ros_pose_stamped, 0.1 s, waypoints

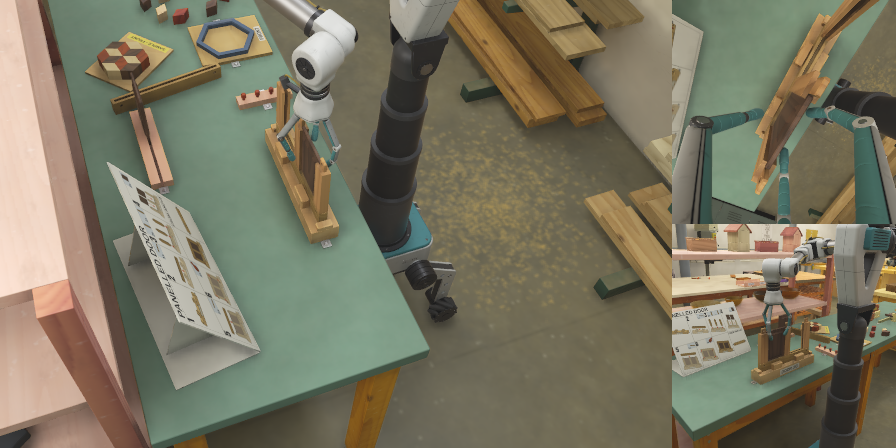R 312 133 205, -1 -7 -100, -100 2 1, 75, tips 0 -42 200, 38 23 199, -39 23 200. Base. Camera 716 1115 1374, -26 -53 -80, -93 37 6
pose: {position: {x: 0.3124, y: 0.1333, z: 0.2050}, orientation: {x: 0.700, y: -0.713, z: 0.020, w: 0.029}}
gripper: {position: 0.0752}
thumb: {thumb_x: 0.0000, thumb_y: -0.0420, thumb_z: 0.1997}
index: {index_x: 0.0384, index_y: 0.0229, index_z: 0.1995}
middle: {middle_x: -0.0391, middle_y: 0.0228, middle_z: 0.1998}
base: {forward: 0.0000, left: 0.0000, turn_left: 0.000}

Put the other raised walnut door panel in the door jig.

pose: {position: {x: 0.3120, y: 0.1335, z: 0.2058}, orientation: {x: 0.703, y: -0.710, z: 0.021, w: 0.027}}
gripper: {position: 0.0771}
thumb: {thumb_x: 0.0000, thumb_y: -0.0445, thumb_z: 0.1993}
index: {index_x: 0.0386, index_y: 0.0232, index_z: 0.2000}
middle: {middle_x: -0.0394, middle_y: 0.0232, middle_z: 0.1993}
base: {forward: 0.0005, left: -0.0002, turn_left: 0.000}
